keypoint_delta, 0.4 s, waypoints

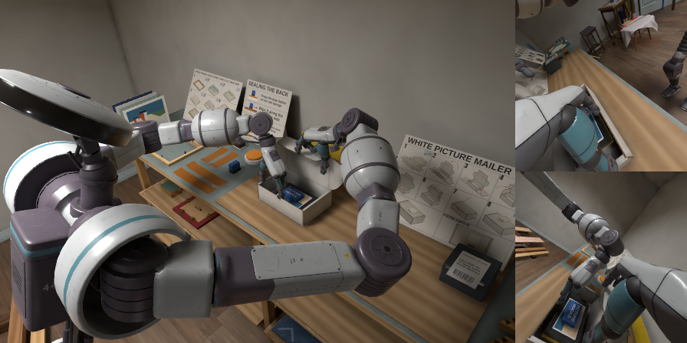R 123 701 1066, -17 96 21, -64 -27 72, 67, tips 21 -2 154, 23 117 155, 8 54 93. L -19 849 1119, -12 98 14, -56 -18 81, 67, tips 22 2 153, 21 -118 154, 8 -54 93. Base. Camera 938, -5 57 82, 100 9 0

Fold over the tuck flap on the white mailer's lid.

R509548509500498499505503493t500500500i499495500m500500500 L499505502511505483494497507t500493501i500500500m500500500 B500500500
